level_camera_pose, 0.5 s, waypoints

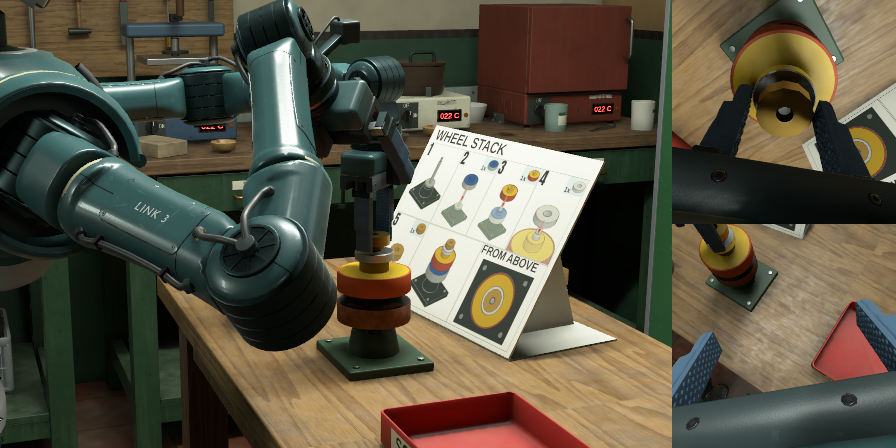R 21 209 1177, 38 73 56, 88 -10 -47, 110. L 51 340 1414, 0 100 1, 46 -1 89, 50. Base. Camera 513, 0 22 98, 100 0 0
R505552544538573556588490453110 L513585603500600501546499589050 B500500500

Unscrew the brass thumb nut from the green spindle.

L513585603500600501537499593001
